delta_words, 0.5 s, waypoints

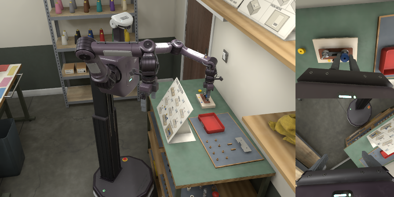R -2 741 1097, 0 100 0, 39 0 92, 110. L 461 1149 1794, 0 100 0, 0 0 -100, 26. Base. Camera 1238, -1 55 84, 100 1 0

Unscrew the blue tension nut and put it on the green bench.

R right 0 tipaway 0 L left 1 ccw 67 close 6 B500500500
